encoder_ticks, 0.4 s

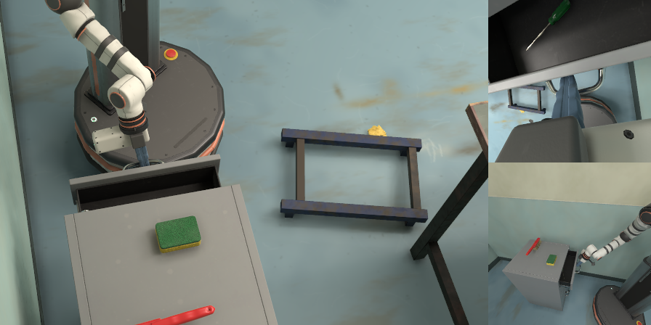R joints -24 25 97 9 -49 45, 337 -366 87, 42 -16 -89, -55 -83 -11, 0. Torso joints 806. Camera 1008 -1023 1834, -25 42 -87, 75 65 10
1780,2330,3150,2154,1493,2564,0,806

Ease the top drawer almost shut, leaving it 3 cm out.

1882,2330,3044,2153,1513,2528,0,806
